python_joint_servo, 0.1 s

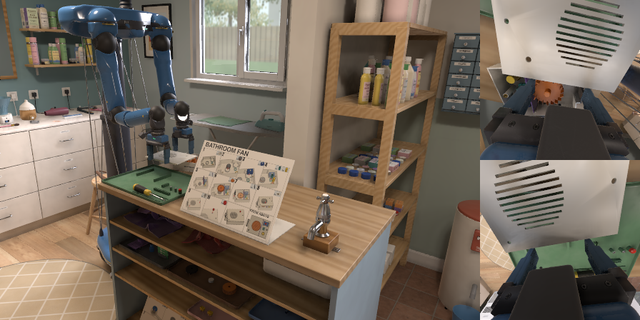R joints 10 4 101 -1 -105 -97, 455 -285 102, 0 -2 -100, 100 -5 0, 94. L joints -40 23 75 -1 -99 -53, 463 -98 103, 0 1 -100, -100 5 0, 94. Torso joints 833. Base. Camera 1593 -1594 639, -45 84 -30, 88 47 2
right.servo_j([0.172, 0.076, 1.762, -0.018, -1.837, -1.700])
right.gripper.move(0.094)
left.servo_j([-0.690, 0.403, 1.314, -0.011, -1.722, -0.928])
left.gripper.move(0.094)
torso.move(0.833)
base.move(0.000, 0.000, 0.000)

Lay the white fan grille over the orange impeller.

right.servo_j([0.051, 0.123, 1.707, 0.002, -1.826, -1.643])
left.servo_j([-0.606, 0.346, 1.403, -0.002, -1.746, -0.942])
